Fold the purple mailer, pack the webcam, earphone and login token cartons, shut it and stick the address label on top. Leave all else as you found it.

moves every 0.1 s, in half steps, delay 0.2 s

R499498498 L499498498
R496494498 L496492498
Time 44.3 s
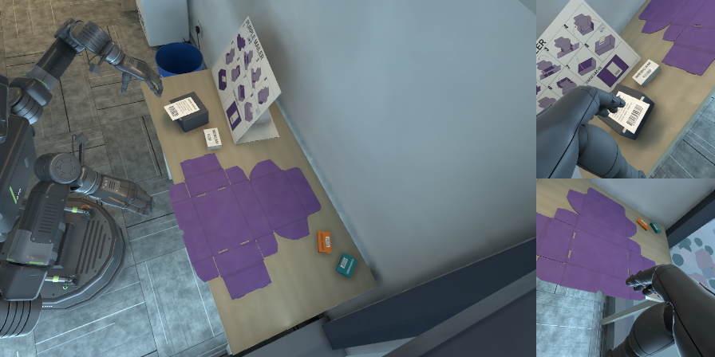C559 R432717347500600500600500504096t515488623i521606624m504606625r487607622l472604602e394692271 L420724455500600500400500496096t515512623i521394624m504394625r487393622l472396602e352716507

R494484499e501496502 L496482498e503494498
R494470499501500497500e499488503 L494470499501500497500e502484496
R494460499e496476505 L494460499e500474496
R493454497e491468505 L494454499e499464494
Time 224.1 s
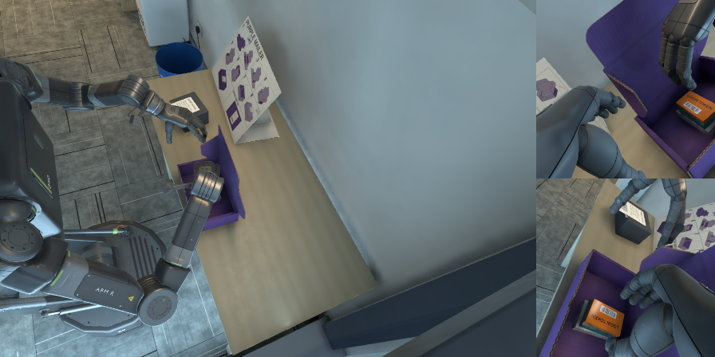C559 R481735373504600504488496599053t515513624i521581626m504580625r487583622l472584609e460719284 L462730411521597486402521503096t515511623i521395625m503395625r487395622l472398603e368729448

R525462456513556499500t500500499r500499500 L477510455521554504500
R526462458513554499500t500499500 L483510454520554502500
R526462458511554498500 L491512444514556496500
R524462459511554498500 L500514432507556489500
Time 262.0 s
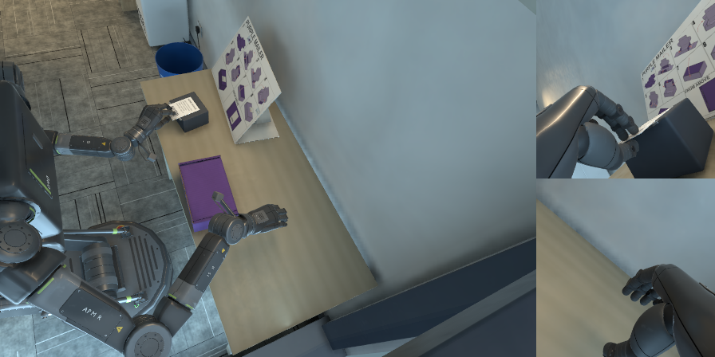C559 R532739348524596515582472549067t515506624i521588625m504587625r487588622l472590609e462705260 L441751457547550573473587458003t515463624i524445627m506445626r490460567l478461560e332742410

Lt501496498i499505499m500503498r500500499l500500499
Lt501492497i499507499m500505497r500500497l501500497
Lt501492497i499508499m499506497
Li499506498r500500497l501499497
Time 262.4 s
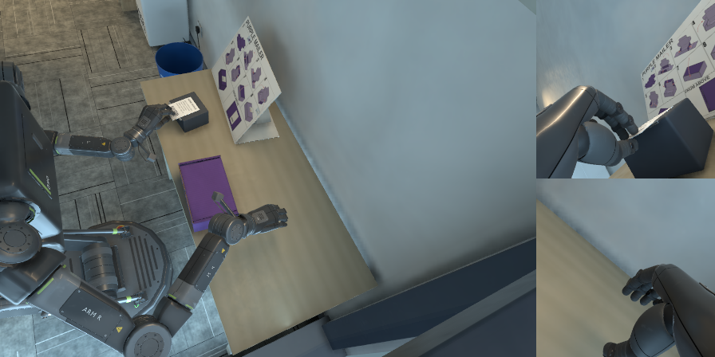C559 R532739348524596515582472549067t515506624i521588625m504587625r487588622l472590609e462705260 L441751457547550573473587458002t515462625i524446626m507445626r490460566l478461559e332742410

Lr500500497l501500497
L501502502498500501500t501491497m500504498r500500497l500500498
Lr500500497l500500498
Lr500500497l500500498
L504494502l500499498
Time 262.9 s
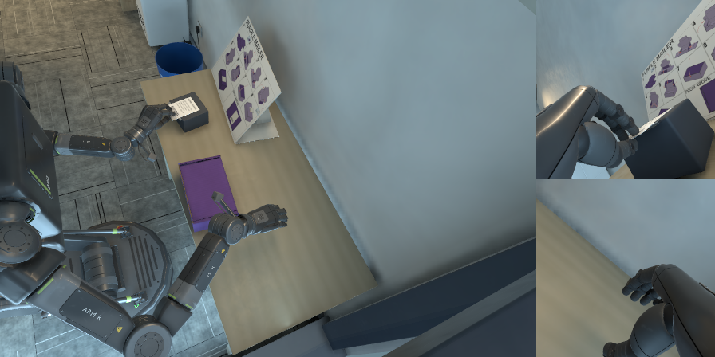C559 R532739348524596515582472549067t515506624i521588625m504587625r487588622l472590609e462705260 L441751457547550573473587458000t515462624i524447626m506446625r490460562l479460555e332742410

L510478505t500492497r500499497l500499498
L515464509498500501500
R501500502 L517458513
L516456511t502494498r499499499l500499499
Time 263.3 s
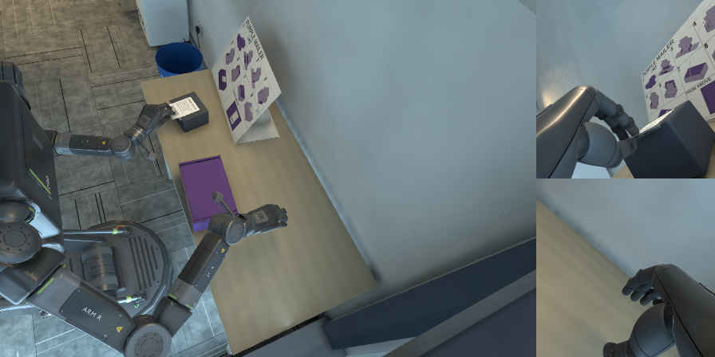C559 R532739348524596515582472549067t515506624i521588625m504587625r487588622l472590609e462705260 L441749457547550573473587458000t514460624i524448625m506447625r490460558l479460553e333743410

L512454509
L512454509
L511454510i499501500m500505498r500498499
L506454506m500503499
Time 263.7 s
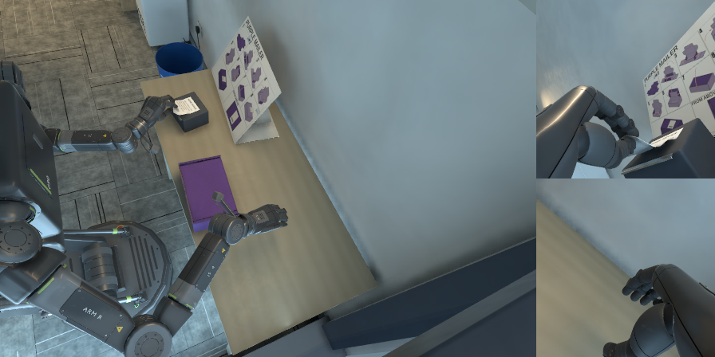C559 R532739348524596515582472549067t515506624i521588625m504587625r487588622l472590609e462705260 L444740459546551573473586457000t514459623i523451624m506446625r490459557l478458551e336743411

L501454502t502498500m500501500r500499500
L497454499r500500501l501500501e507500507
L496454498e508500509
L505460478497502507500t501496499i500503499r500500502l500501501e517502501
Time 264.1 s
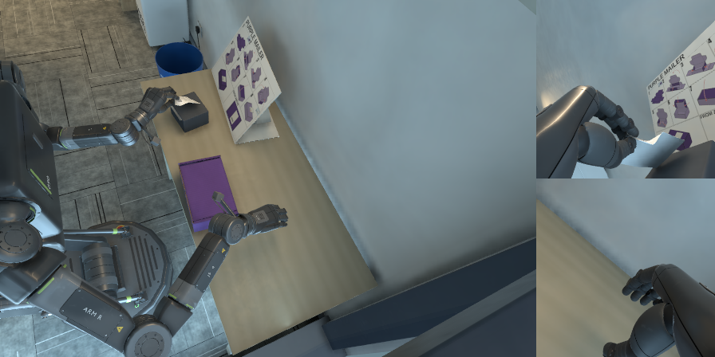C559 R532739348524596515583472549067t515506624i521588625m504587625r487588622l472590609e462705260 L446731460546551573473586457000t514459623i523449625m506448625r490457556l478458551e339744411

L523472441490510518500e534508486
L536478414483516527500e552510494
L540482405483518529500e569508509
L540484405484518531500t501495499i499504499m500502499e585502523
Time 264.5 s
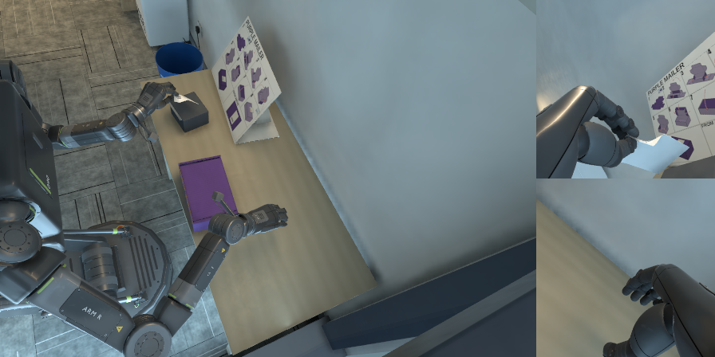C559 R532739348524596515582472549067t515506624i521588625m504587625r487588622l472590609e462705260 L447723454545556570466583455000t515460624i524449625m506448625r490457558l478459552e343745411

L542484404482518532500m500503499r500500499e602494531
L543482406481516530500t501493498e616484532
L541484407481516530500r500500498l501499499e621478522
L537486404487518520500t502492498i498505498m499504499e596482492
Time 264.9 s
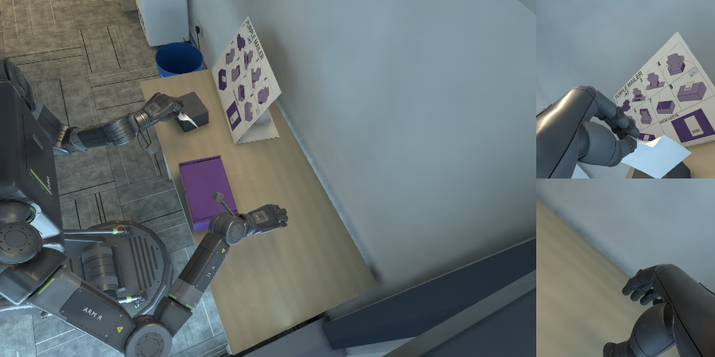C559 R532739348524596515583472549067t515506624i521588625m504587625r487588622l472590609e462705260 L456721433539573556444567452000t515459624i524450625m507448625r490457558l478459552e360745415

L535488404494518499500t502493498l500499499e554494469
L533488405499516484500t502494498m500503499e524502462
L532488403502516477500t502495498i499504499m500502499l500500501e515502463
L533488405502516477500r500500501l501501501e513500464
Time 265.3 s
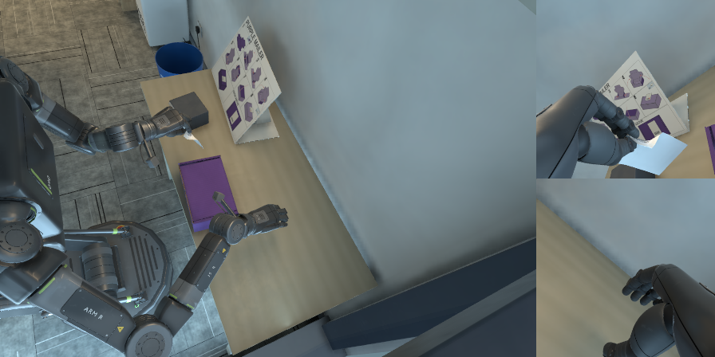C559 R533740348524596515583472549067t515506624i521588625m504587625r487588622l472590609e462705260 L464718413536582546431556454000t514459624i523450625m506449626r490457557l478458551e379742414

L535492404502518477500m500501499e512500467
L536496405501520476500l501501501e510500475
L533502405503522470500e507500484
L528524419505520466500e493502504
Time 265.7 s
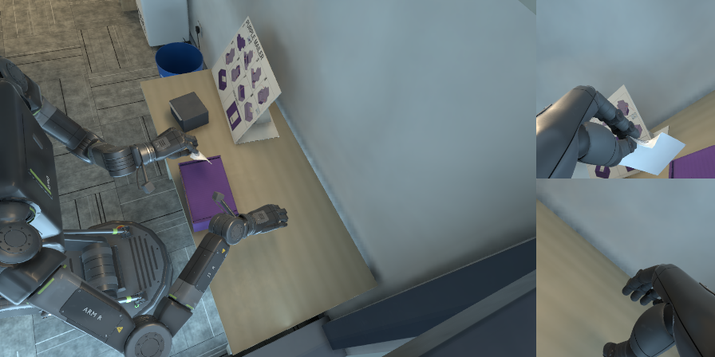C559 R532739348524596515583472549067t515506624i521588625m504587625r487588622l472590609e462705260 L472716392553574542435567464000t514460624i523451625m506449625r490458557l478459552e382742406

L518556445510518463500t502493498m500502499e475504527
L507562470512514469500l500499500e473504533
L500538488t502492498i499504498r500500499l500499499
L499508498500504496500t502495499i499503499
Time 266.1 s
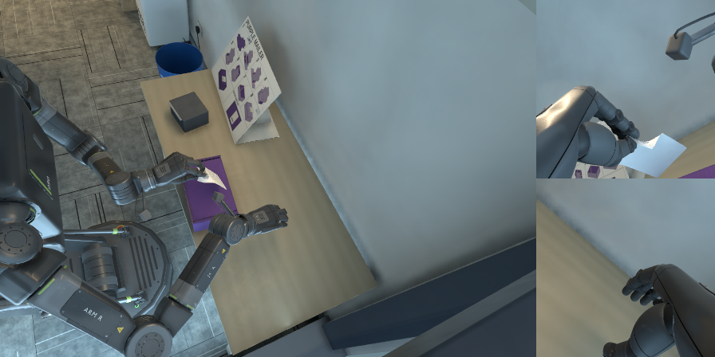C559 R532739348524596515583472549067t515506624i521588625m504587625r487588622l472590609e462705260 L479721374574557536449582475000t514460624i524451625m507449625r490457558l479460553e381743406

hold
L499498503500500500500r500500501l500500501
hold
hold
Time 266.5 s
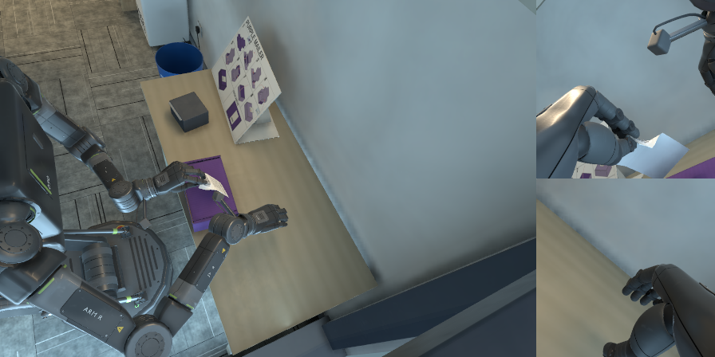C559 R532739348524596515583472549067t515506624i521588625m504587625r487588622l472590609e462705260 L479725373579551535454586479000t515459624i524450626m507448625r490458557l478459552e379743409

hold
hold
L497496502
L496496500
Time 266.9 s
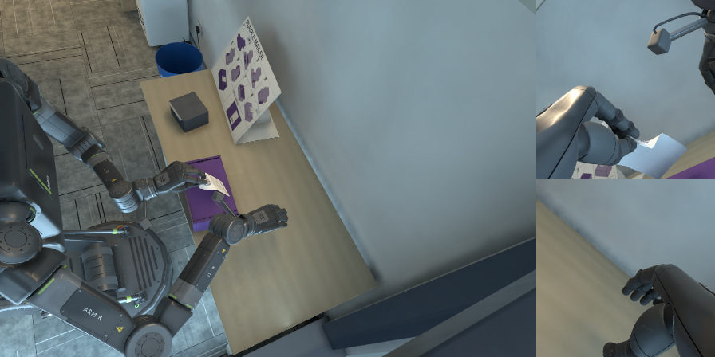C559 R532739348524596515583472549067t515506624i521588625m504587625r487588622l472590609e462705260 L480725373579551535454586480000t514459624i524450625m507448625r490458558l478459553e379743409

hold
hold
hold
L497522507499494498500t503489496i498506497m499504498r500501501l501501501
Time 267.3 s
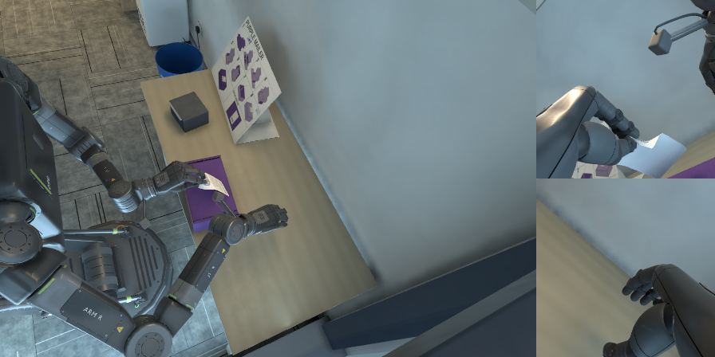C559 R532739348524596515583472549067t515506624i521588625m504587625r487588622l472590609e462705260 L479725373579551535454586480000t514459624i524450625m507448625r490458558l478459553e379743409

L493546511499488498500t504480492i497510496m499508496
L488558507500488500500t505475488i496513494m499511494r500500499l500500499
L484556501
L482552497497498507500t505476489i496515493m498511494r500499498
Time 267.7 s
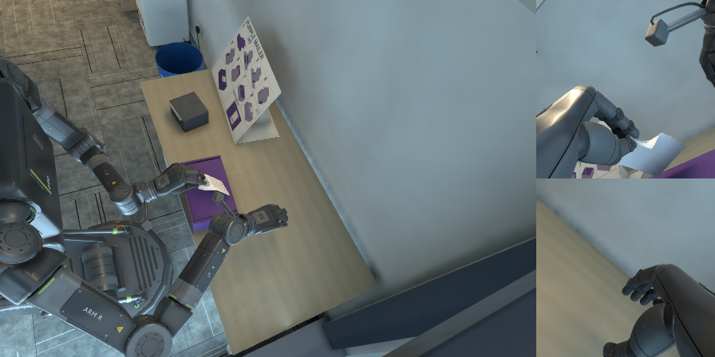C559 R532739348524596515583472549067t515506624i521588625m504587625r487588622l472590609e462705260 L479728373578550537455586478000t514459624i523451625m506448625r490458559l479459553e378744408

L482548497492500514500r499499498l500499499
L483542496488500522500e486504492
L487534498485500528500t503482493i496508496m498509496r500500499
L496518500485500526500t501494498i498502499m499503499r501500500
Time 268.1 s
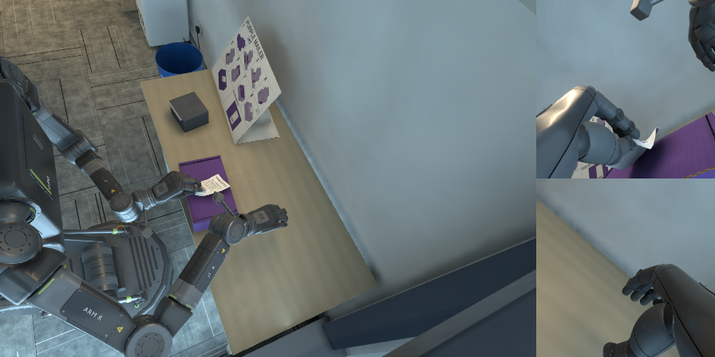C559 R532739348524596515583472549067t515506624i521588625m504587625r487588622l472590609e462705260 L476740373575553540453585475000t515457624i524452625m508449625r490458557l478459552e373745406

L503512501489500521500t501502500i499499500m500501499r501500501l500501501
L508508502492500517500t501503501i499500500m500501499
L510504505492500517500m501502499
L510502508491502520500t500502500i499501499m500501499
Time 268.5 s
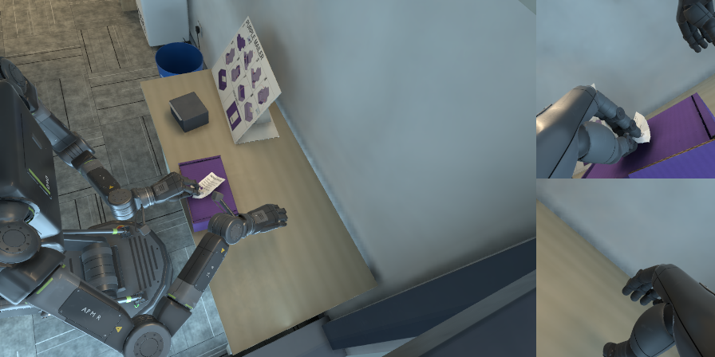C559 R532739348524596515582472549067t515506624i521588625m504587625r487588622l472590609e462705260 L473745373564569533439572467000t515456623i526450625m507447626r491457556l478458551e372745404

L511500510489502523500t500503500i499499500m501499499
L513500510486500530500t499510500i498491499m500492499r499501502l501500502
L516498511482498535500t500506500i498492499m500495499l501502502e545490493
L516496511479500539500t500511500i498488498m499492500l501502503e564480512
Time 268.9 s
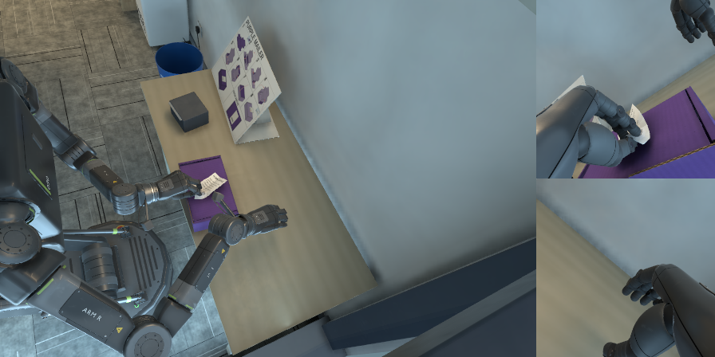C559 R532739348524596515583472549067t515506624i521588625m504587625r487588622l472590609e462705260 L475746373554579528430561463000t515460624i526449626m508446625r491457557l478459552e374745402

L513494510477500540500t500508500i499495500m499497501r500500502l501502503e576472524
L512498509475500544500t500514500i500493501m499493501r500500502l501501503e582466530
L512504509474502549500t500511500r500503504e586458534
L511506507473502552500t500514499i500492501m499492500r500502504l500500502e582452534
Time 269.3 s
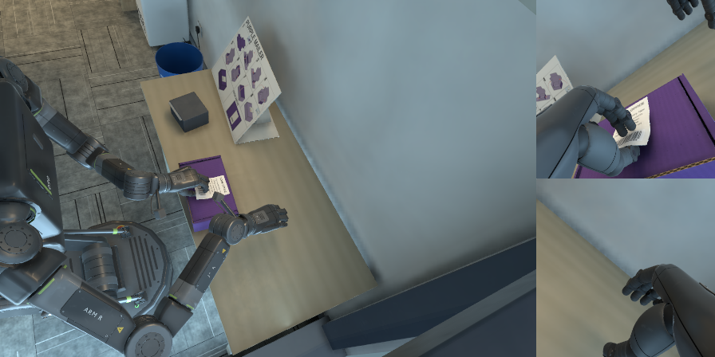C559 R532739348524596515583472549067t515506624i521588625m504587625r487588622l472590609e462705260 L477746374534592518419539457016t515469624i523438624m507439624r490458559l478461555e386741403

L510506508474500549500t500511499e572450533
L505508504483500529500i500496500m500496500r500500502l500500501e541468521
L498512501493500511500t500506500i500495500m500496500l500499501
L492512498t500502501i501493500r500499501
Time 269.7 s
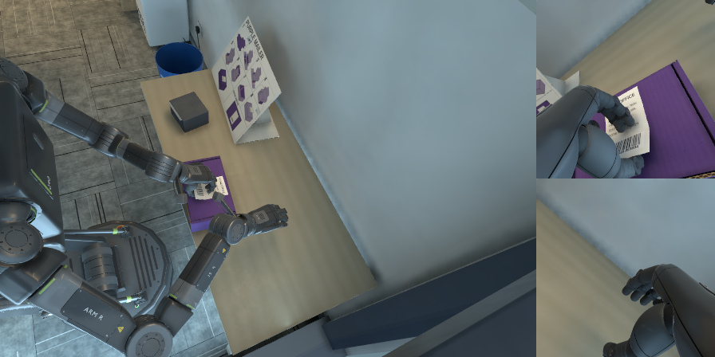C559 R532739348524596515583472549067t515506624i521588625m504587625r487588622l472590609e462705260 L479748376496600498412496453039t515484623i523431625m506430625r490460564l479462558e402732410

L491512496t500497501i501490500m500493500
L492512498500500500500t500494501i501490501m500494501
L492510498t500498501i501488501m500492501
L492510498500500500500i501488501m500492501
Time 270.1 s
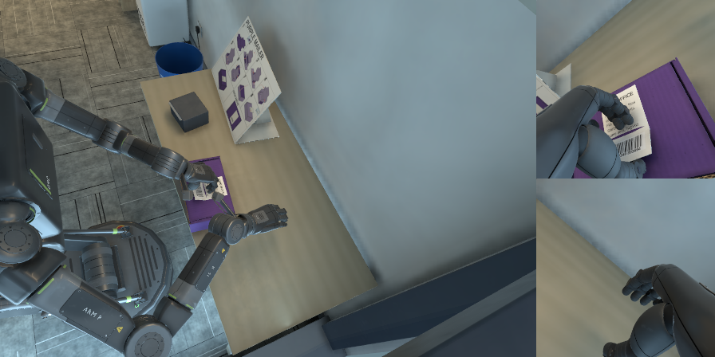C559 R532739348524596515582472549067t515506624i521588625m504587625r487588622l472590609e462705260 L479748375492600495412491453046t515488624i523428624m506426624r490460565l478461559e404731411

L492510498t500502500i501487501m500492501
L492512498502500499500t500503500i501486501m500491501
L492512498t500502500i501487501
L493512500t500504500i501484500m501491501
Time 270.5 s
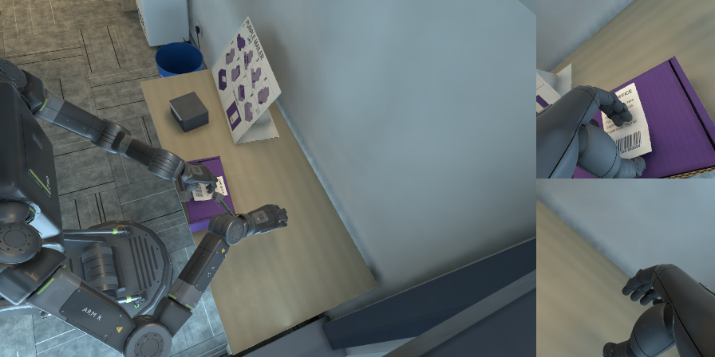C559 R532739348524596515582472549067t515506624i521588625m504587625r487588622l472590609e462705260 L477748375493600495412492453050t515486625i523422625m506420624r490459566l478461559e403731411

L494512499i502484499m501492501
L496512500501500502500
L498510501
L499496503i500497500m500496501
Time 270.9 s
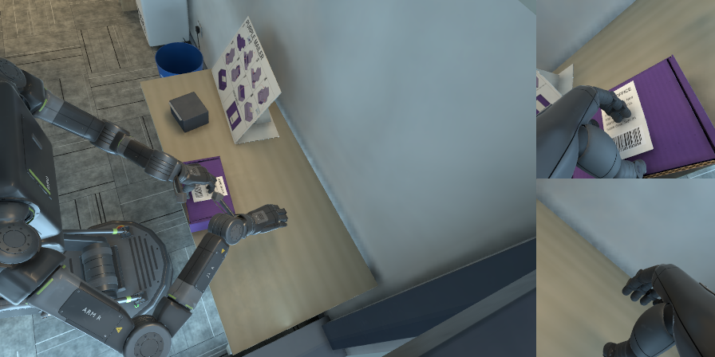C559 R532739348524596515582472549067t515506624i521588625m504587625r487588622l472590609e462705260 L476748374495600496412494453061t515490625i524413625m506414625r490459566l478461559e402732411

L499478503i500501500m500497501
L499448503i499508501m500499501e525480506
L496428500i499510501m500504500e539466518
L496446500i499508501m500505500e531472516
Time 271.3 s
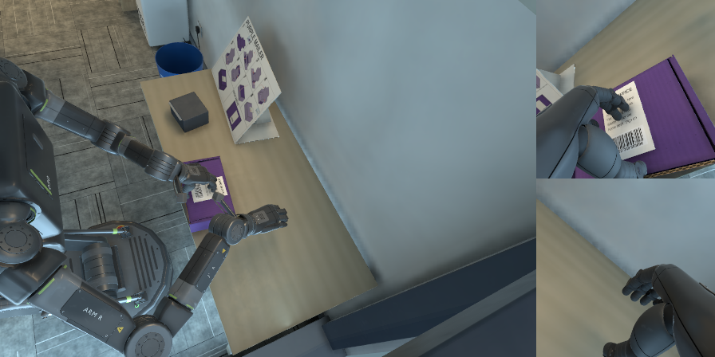C559 R532740348524596515583472549067t515506624i521588625m504587625r487588622l472590609e462705260 L476747374494600497412493453068t515491624i525405625m506410626r490459566l478461559e403731410

Lm500504499
L498496501i500502500
hold
hold
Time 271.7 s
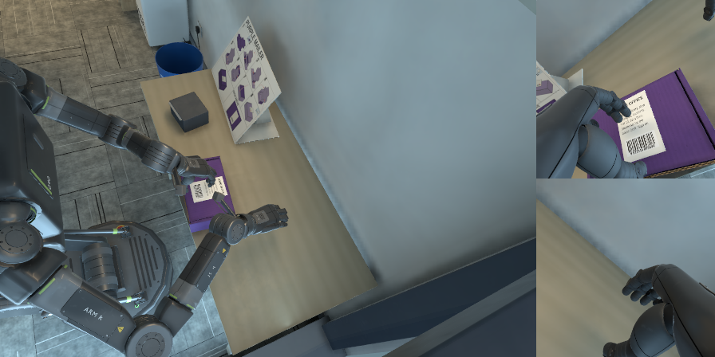C559 R532739348524596515583472549067t515506624i521588625m504587625r487588622l472590609e462705260 L476737374494600497412493453061t515491624i524415626m506415626r490459566l478461559e409726413

Lt505498501i500497500
Lt531481499i501481497m500489502r500501507l500500501
Lt551458486i502462488m499464498r499493532l500501514
Lt548437468i502453477m499450490r494453553l493479541
Lt518429455i502463476m498453482r494408533l483435537
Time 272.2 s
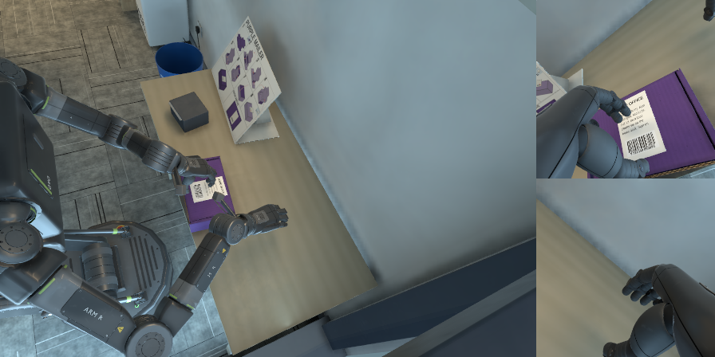C559 R532739348524596515583472549067t515506624i521588625m504587625r487588622l472590609e462705260 L476737374494600497412493453060t518490625i524413626m506415625r490460566l478461559e409726413

Lt491445462i501480484m499472484r494409501l479422512
Lt483470479i501491491m499488491r497446481l486440485
Lt488489493i500496497m500491491r499483488l497478487
Lt494496498i500498498r499491491l501492492
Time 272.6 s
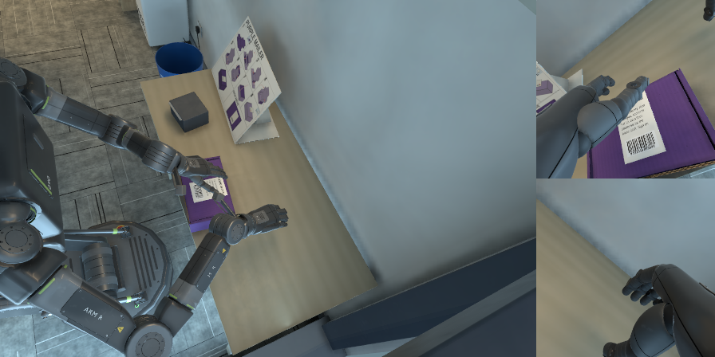C559 R532739348524596515583472549067t515506624i521588625m504587625r487588622l472590609e462705260 L476737374494600497412493453041t574417587i526362602m505359614r485392621l467420606e409726413

L481516493504504488500t496497499m500495495l501496496
L451550481512512469500i500499499
L425576469519518458500i500498497r500499499
L415582465520518452500e400544543
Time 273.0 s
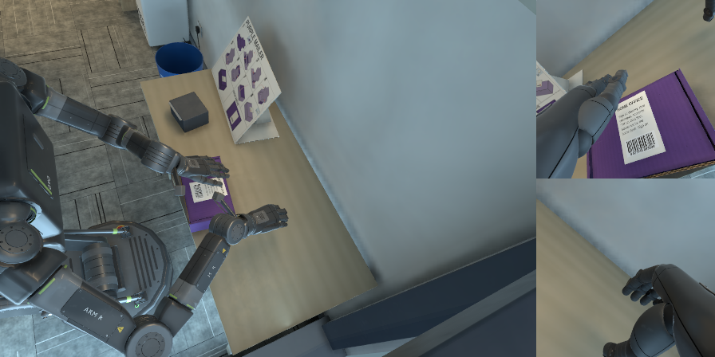C559 R532740348524596515583472549067t515506624i521588625m504587625r487588622l472590609e462705260 L475738374497600498411496454029t557397574i527358599m505347602r482356599l460379587e407727413

L425586469518516456500t501501500e411532538
L440592476514514466500i500501500e423524528
L462586484510510478500t500500501i500501501e446516515
L481566493
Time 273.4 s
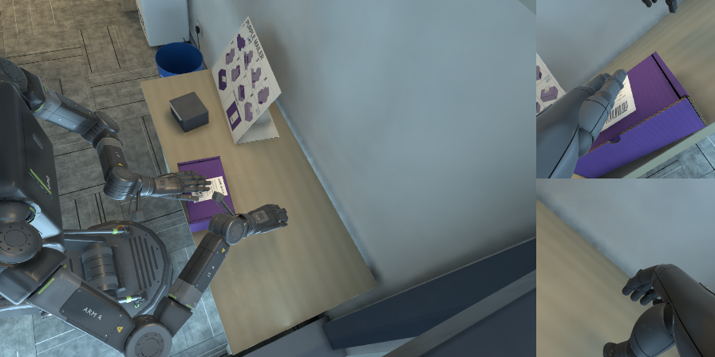C559 R532739348524596515582472549067t515506624i521588625m504587625r487588622l472590609e462705260 L462752368525596509410527465029t556396574i527356596m505346602r482355597l460377585e388737422

L496540500501502497500
Li500501501r500501500
L498504504m500503503r500501501
L498484504i500502503r500503503
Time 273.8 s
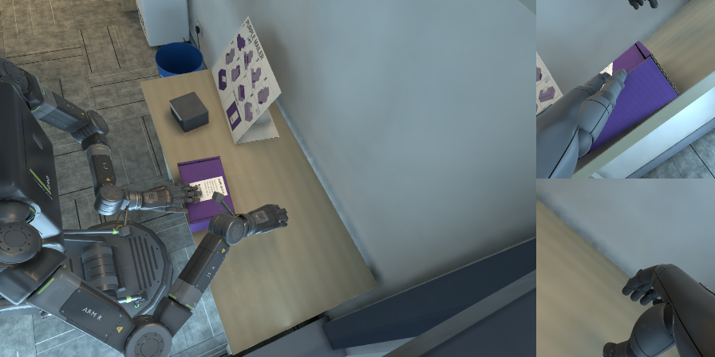C559 R532739348524596515582472549067t515506624i521588625m504587625r487588622l472590609e462705260 L457767365540591512414542472031t556396574i527355595m504344599r482354596l460377585e380739424

L510476505r500502503
L532482513m500503503r500502502
L534502514m500500501
L520524509r501500500e511496503
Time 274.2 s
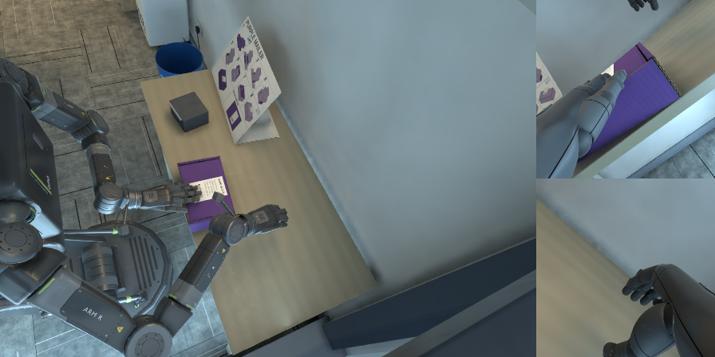C559 R532740348524596515583472549067t515506624i521588625m504587625r487588622l472590609e462705260 L457765365540591512413542473030t555396575i527356597m504347602r482355597l460377585e380739424

L505528504r500499499
L499520503i501500500m500501500r500501502
L498506504m500502502r500502503
L498486504m500501501
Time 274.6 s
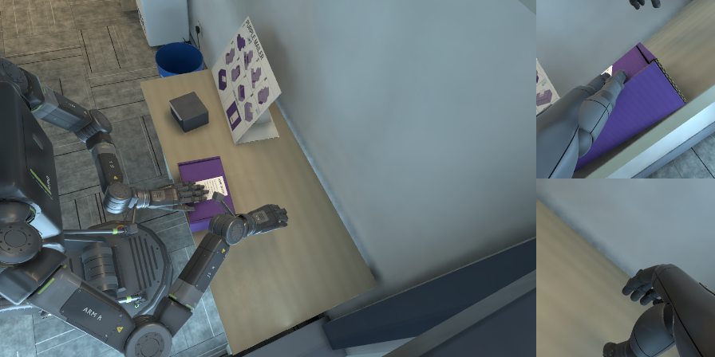C559 R532739348524596515583472549067t515506624i521588625m504587625r487588622l472590609e462705260 L462767367541590512414543473031t555396574i526355595m504344599r482353595l460377585e383738424

L509478506i500502502m500504504
L531482512i500502502m500503503
L534502514m500501501
L520524509
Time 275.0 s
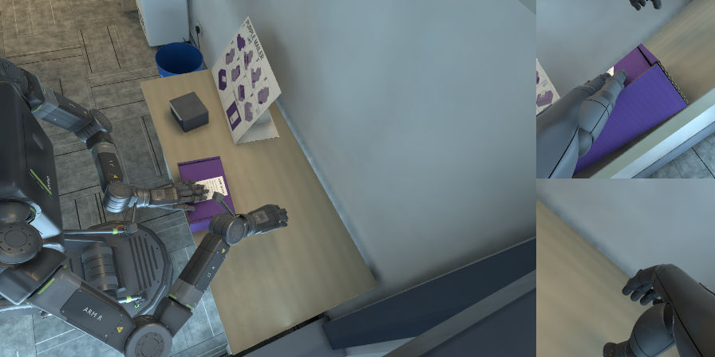C559 R532739348524596515583472549067t515506624i521588625m504587625r487588622l472590609e462705260 L463765367540591512413542473030t555396575i527356596m504346601r482355598l460377585e383738424

L504530502m500500501r500500499e500500500
Lm500501502r500500499
L497506502m501503504r500502502
L497486502m501502503
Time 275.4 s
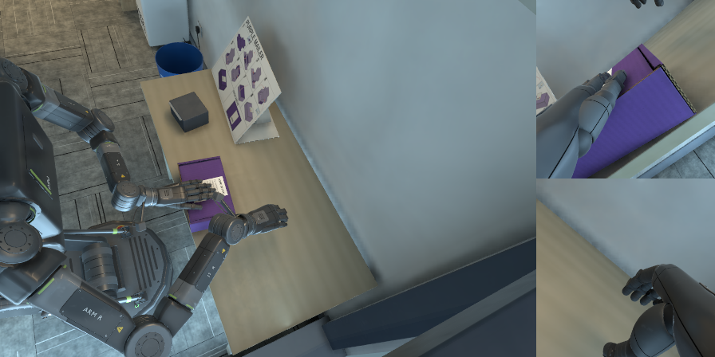C559 R532739348524596515582472549067t515506624i521588625m504587625r487588622l472590609e462705260 L468767369541590513414543473032t555396575i527355594m504344598r482353595l460377585e385737424

L509478506i500503504
L529484513m500502502r500502503
L534502514i500500501m500502502r500501501
L519524507i500500499m500501500
